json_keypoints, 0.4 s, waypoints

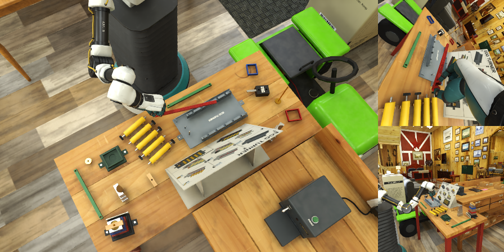R 565 -354 144, 25 -4 -97, 44 89 8, 10, tips 15 30 124, 15 64 125, 7 45 63, -10 43 56, -22 41 51. Base. Camera 996 -631 1315, -24 26 -93, 68 73 3
{"arm": {"points": [535.3, -349.8, 260.6, 558.2, -367.6, 143.2, 571.5, -340.6, 145.6], "thumb": [14.8, 29.6, 124.1], "index": [15.1, 64.3, 125.1], "middle": [7.0, 45.1, 62.8], "ring": [-10.2, 42.7, 56.4], "little": [-21.9, 41.4, 51.1]}, "base": [0.0, 0.0, 0.000]}

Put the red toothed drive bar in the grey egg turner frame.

{"arm": {"points": [557.3, -277.0, 218.7, 588.2, -281.2, 102.4, 592.0, -261.7, 104.4], "thumb": [15.9, 35.3, 122.7], "index": [15.7, 57.8, 123.1], "middle": [6.8, 44.1, 65.0], "ring": [-10.4, 41.5, 57.5], "little": [-21.4, 41.4, 51.4]}, "base": [-0.1, 0.4, 0.000]}
